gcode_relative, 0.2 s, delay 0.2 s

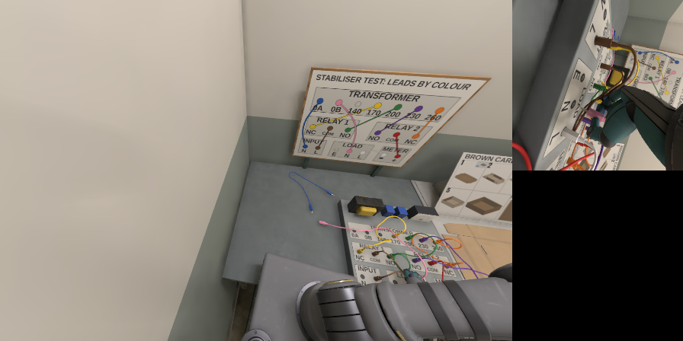R 241 -333 82, 55 -61 -57, 74 67 0, 1, tips 14 31 90, 15 51 91, 6 38 52. Base. Camera 13 178 763, 62 17 -77, 26 -97 0

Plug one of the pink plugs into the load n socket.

G91 G1 X-3.4 Y2.3 Z-7.2 A0.0 B0.0 C0.0 S0.0
